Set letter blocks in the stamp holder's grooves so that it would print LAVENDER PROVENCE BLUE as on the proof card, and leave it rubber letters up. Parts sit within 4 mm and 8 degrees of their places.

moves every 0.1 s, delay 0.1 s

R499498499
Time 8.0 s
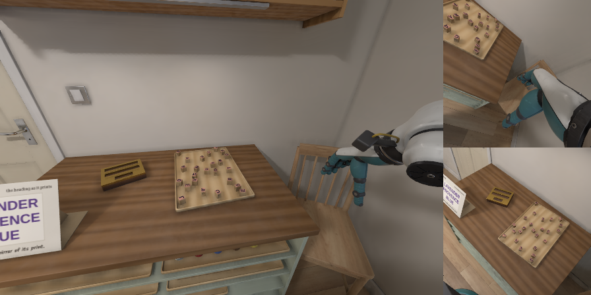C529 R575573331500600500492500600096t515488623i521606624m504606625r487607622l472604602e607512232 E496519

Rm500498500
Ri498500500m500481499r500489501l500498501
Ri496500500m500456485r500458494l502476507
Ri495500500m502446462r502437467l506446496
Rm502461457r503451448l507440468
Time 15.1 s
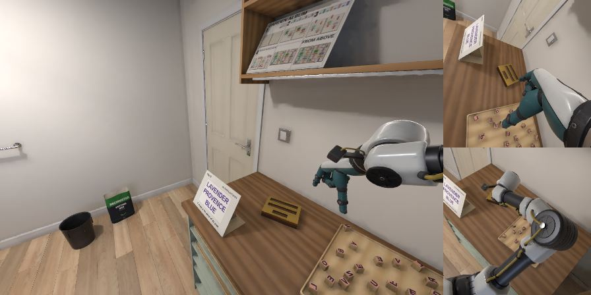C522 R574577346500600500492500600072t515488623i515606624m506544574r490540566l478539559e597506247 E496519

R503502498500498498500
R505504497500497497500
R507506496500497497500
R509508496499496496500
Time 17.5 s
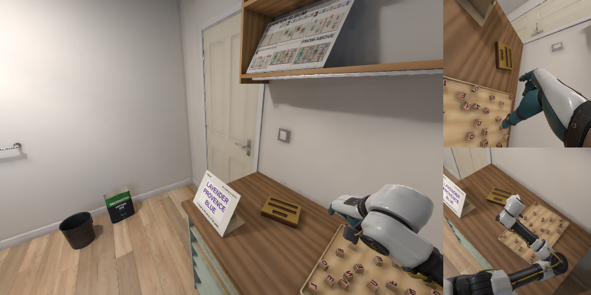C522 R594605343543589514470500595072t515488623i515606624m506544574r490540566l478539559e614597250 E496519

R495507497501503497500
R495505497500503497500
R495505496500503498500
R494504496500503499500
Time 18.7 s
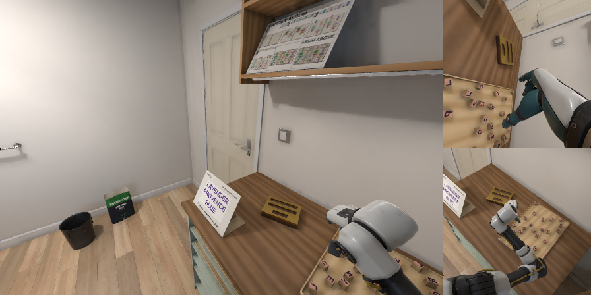C522 R591610340549587511478500597072t515488623i515606624m506544574r490540566l478539559e601616255 E496519

hold
hold
R497498500
R496497501
hold
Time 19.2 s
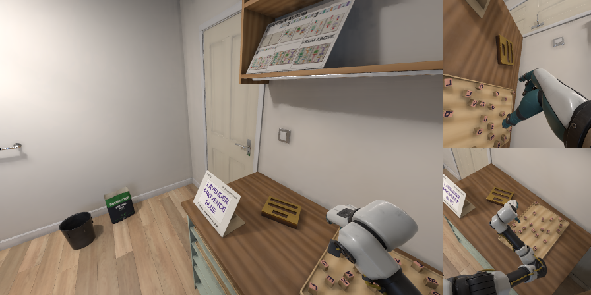C522 R591610340549587511478500598072t515488623i515606624m506544574r490540566l478539559e600616256 E496519

hold
hold
hold
E488508
E461525
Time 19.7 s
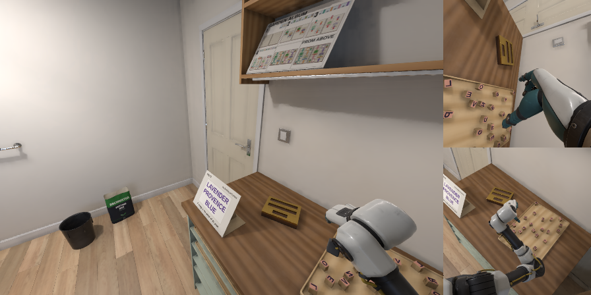C522 R590610340549587511478500598072t515488623i515606624m506544574r490540566l478539559e599618257 E496519

E427547
E398566
E386574
E395568
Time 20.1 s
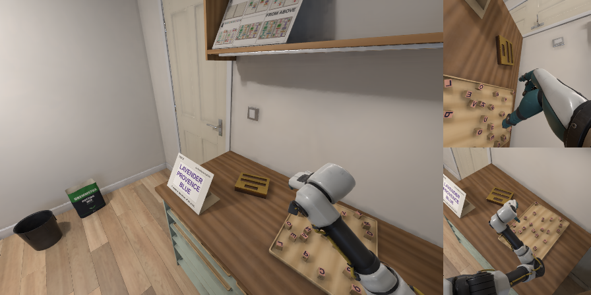C530 R562606359545587522456500590072t515488623i515606624m506544574r490540566l478539559e589614279 E482528

E424549
hold
hold
hold
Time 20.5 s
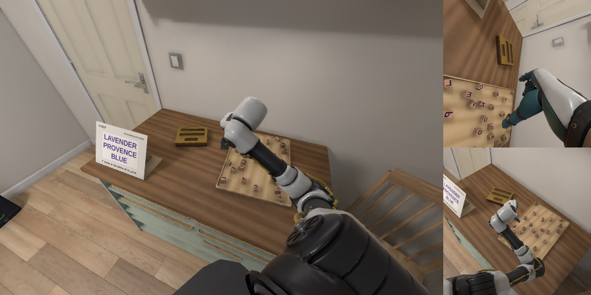C544 R509600375534587537427500568072t515488623i515606624m506544574r490540566l478539559e563608311 E461542

hold
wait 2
R499499500t500501500i500499500
R503501505499501499500t500512502i500489502
R508503512t500513501i500487501
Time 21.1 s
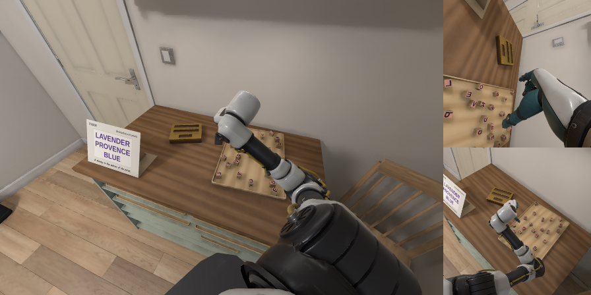C545 R506600375533587537425500567070t515489623i515604624m506544574r490540566l478539559e562607312 E460542

R515507523497502498500t500514501i500485501
R521510532497502498500t500511500i500488500
R527515539496503497500t500511500i500488500
R532518543496503497500t500512500i500489500
